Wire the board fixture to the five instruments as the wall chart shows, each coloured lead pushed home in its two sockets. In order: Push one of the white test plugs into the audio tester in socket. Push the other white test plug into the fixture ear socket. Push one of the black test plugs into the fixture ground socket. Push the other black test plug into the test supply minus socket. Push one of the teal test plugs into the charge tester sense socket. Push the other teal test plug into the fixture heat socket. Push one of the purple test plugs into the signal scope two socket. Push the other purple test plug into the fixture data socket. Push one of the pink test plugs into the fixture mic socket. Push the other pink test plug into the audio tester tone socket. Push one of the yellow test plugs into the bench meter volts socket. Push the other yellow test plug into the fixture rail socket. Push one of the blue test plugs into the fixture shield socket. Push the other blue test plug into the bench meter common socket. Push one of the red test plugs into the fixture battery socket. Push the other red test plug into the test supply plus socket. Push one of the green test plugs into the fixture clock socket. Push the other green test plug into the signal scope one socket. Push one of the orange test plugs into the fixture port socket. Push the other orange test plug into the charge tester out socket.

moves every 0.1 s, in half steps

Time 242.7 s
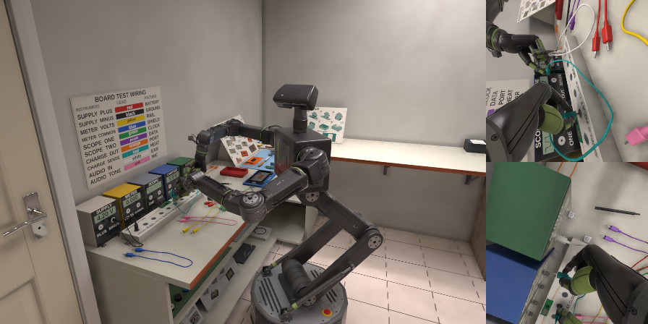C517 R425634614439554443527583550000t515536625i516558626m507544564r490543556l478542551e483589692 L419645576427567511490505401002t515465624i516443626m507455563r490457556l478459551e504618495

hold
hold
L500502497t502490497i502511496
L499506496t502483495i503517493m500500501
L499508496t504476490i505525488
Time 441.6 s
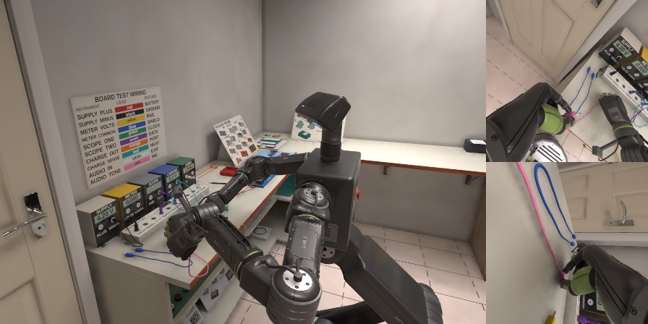C517 R426656513447569549427491433002t514534625i516559626m506544574r490541566l479540559e512607566 L452625456506555583580448529002t514466625i516444625m507455563r490458557l478458551e519598365

Rt500502499i500496499
Rt501507497i501492497m500500499l500500499
Rt502512495i502488495m500500497r500500497l500500497
Rt501509497i501493497
Rm500500497r500500497
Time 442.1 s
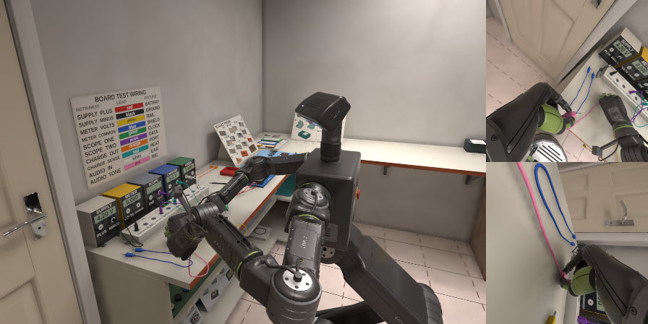C517 R426656513447569549427491433000t515535624i516557625m506544572r490541563l479540557e512607566 L452625456506555583580448529002t514466625i516444625m507455563r490458557l478458551e519598365

Ri501493498m500500497r500500497l501500498
Rm500500497l501501498
hold
Rm500500497r500500497l500500498
hold
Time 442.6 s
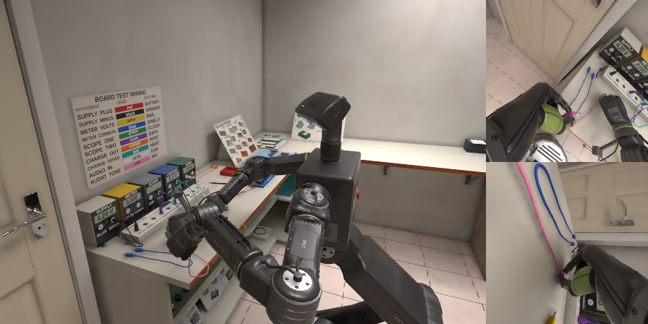C517 R426656513447569549427491433001t514535624i516558626m507544568r490541560l479540554e512607566 L452625456506555583580448529002t514466625i516444625m507455563r490458557l478458551e519598365

Rm500500497r500501498l500500498
R503496500
R506484495t502508498m500501498r499501499l500501499e503508500 L501496502496506505500
R513468491e504510502 L500492503493514510500
R517452493 L495482506489524513500
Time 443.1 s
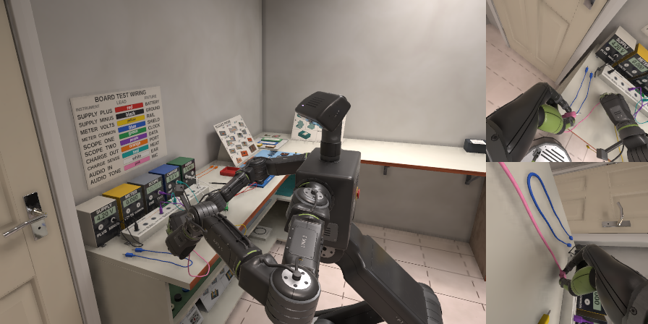C517 R427652511447569549427491433001t515535624i516558626m507545565r490541558l479541552e512608567 L452624457509559580585453525002t514466625i516444625m507455563r490458557l478458551e519597366

R514440499499498498500 L490470510486530518500
R508436511499494498500 L487458512485530521500
R502436523500490497500 L485448516485532521500
R496438535499490496500 L480440520487532519500
R490438544498490497500 L475434521488532521500
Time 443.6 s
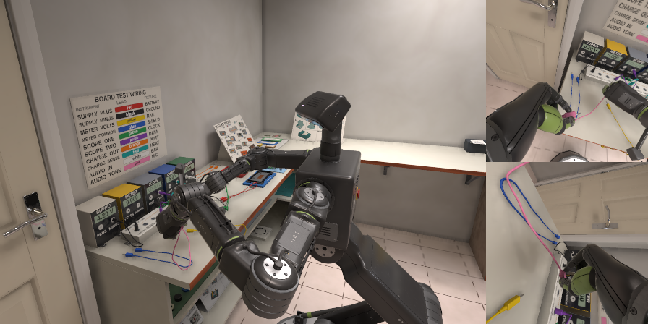C517 R428635517445571545431492428001t515535624i516558626m507545565r490541558l478541552e514599574 L447612460520571567596472502002t514466625i516444625m507455563r490458557l478458551e509593369

R486442552499488498500 L475428521488532521500
R483442557500486497500 L475422521487532522500
R479444563498488497500 L474420522488532524500
R478448565498488497500 L472420523489530523500
R478454565499488498500t500509497i501491497m500500499r500501499e520466527 L475422523489530523500
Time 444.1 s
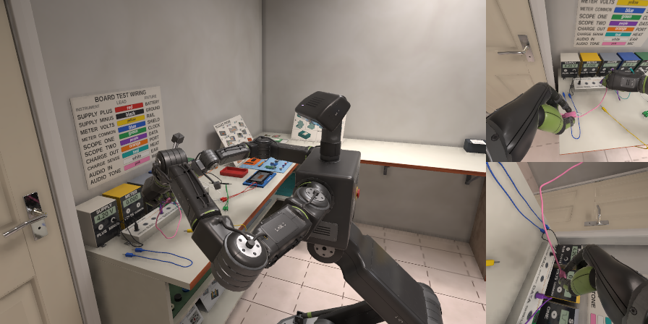C517 R423622531443573538439494421001t515535624i516558626m507545565r490541558l478541552e519590584 L439594465522582554597489478002t514466625i516444625m507455563r490458557l478458551e495586377

R478456561497488500500t500508498i501492498e514474519 L478428521489530523500e462462536
R484468546497490500500 L485446513493522518500
R493480528499494498500i502491497l500500499 L492466509497514512500
R498490511i502492497 L498486504
Ri501492497
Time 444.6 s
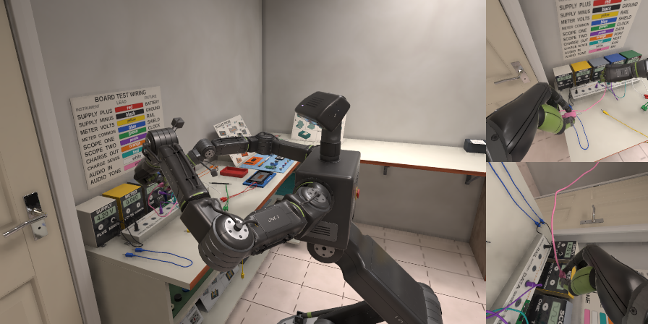C517 R419615541441574532445493417001t515535625i516558626m507545564r490542557l478541552e522586587 L435582468519587545592500461002t514466625i516444625m507455563r490458557l478458551e489579383

hold
L504498502500500500500
hold
hold
B504494494
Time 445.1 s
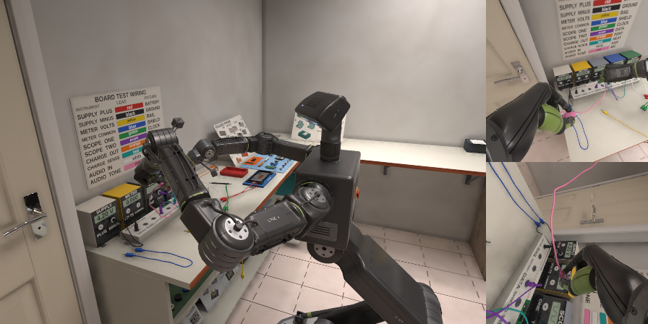C517 R419615541441574533445493417001t515535625i516558625m507545564r490542557l478541551e522586587 L435582468519587545592500461002t514466625i516444625m507455563r490458557l478458551e489579383

B512484484
B520473473
B526464463
R499502513498498501500 B531457456
B534452452
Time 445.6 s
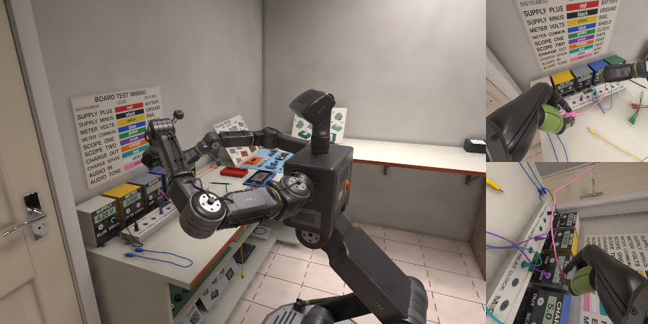C517 R423615584445574540435493424001t515535625i516558625m507545564r490542557l478541551e530586612 L430582509525587542586500449002t514466625i516444625m507455563r490458557l478458551e474579413

B534451451
B533452452
B531456455
B526462462
L502496496 B520471471
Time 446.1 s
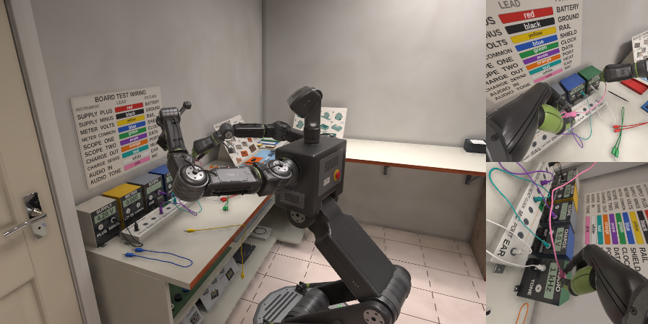C517 R437615636452574548424493436001t515535625i516558625m507545564r490542557l478541551e548586647 L431582561531588537577499436002t514466625i516444625m507455563r490458557l478458551e459580460

B513482481
Lt502491498l500501500 B506493492
hold
hold
hold
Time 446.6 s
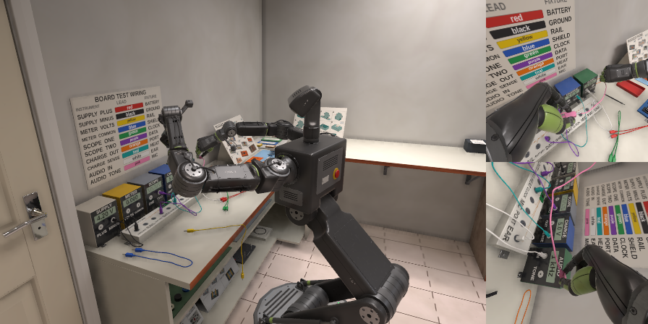C517 R439614641453573549422493437001t515535625i516558625m507545564r490542557l478541551e552586654 L432582566532587537575500434002t515466625i516444625m507455563r490458557l478459552e457580470

hold
hold
R504498502
hold
hold
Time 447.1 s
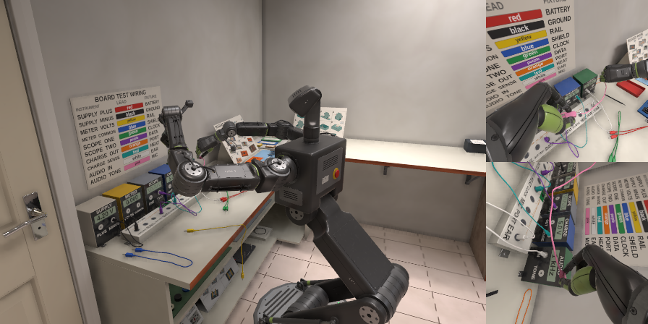C517 R440615642454574549422493437001t515535625i516558625m507545564r490542557l478541551e552586654 L432582567532587536575500434002t515466625i516444625m507455563r490458557l478459552e456579470

hold
hold
hold
hold
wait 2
R503498500500496500500 L502506509499506506500
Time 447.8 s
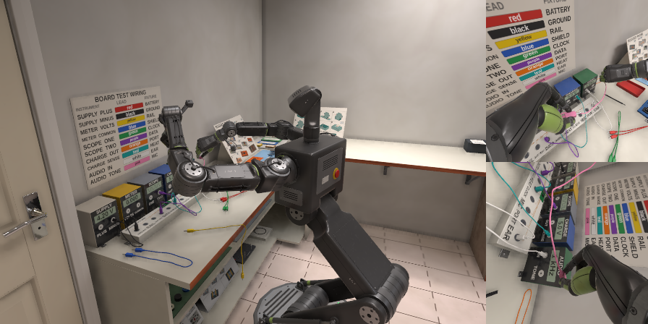C517 R440615642454574549422493437001t515535625i516558625m507545564r490542557l478541551e552586654 L432582567532587536575500434002t515466625i516444625m507455563r490458557l478459552e456579470

R504500502498492501500 L499514518499514513500
R504502505497488502500 L497526530498522521500
R502504506496484501500 L494536539499528526500
R504506505496482501500 L493546545498530528500t501489497i501509497
R504506505497480502500 L491550549500530530500t502487496i502511496r500499499l500499500
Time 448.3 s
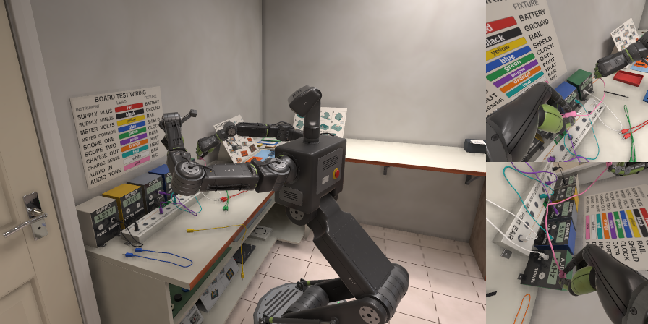C517 R439616643448575541431491428001t515535625i516558625m507545564r490542557l478541551e553590655 L430591576522593529558511419002t515466625i516444625m507455563r490458557l478459552e454581475

R505508506496480505500 L492552553501530532500t502486495i502512495
R503512508496480505500 L491556556501530532500t502484495i502514495m499500499
R502518506496478505500 L491560559501528532500t502483494i503516494
R502522506498476507500 L489564560501526532500l501500499
R502526506496476508500 L489568563501526532500t502483494i503517493e485510541
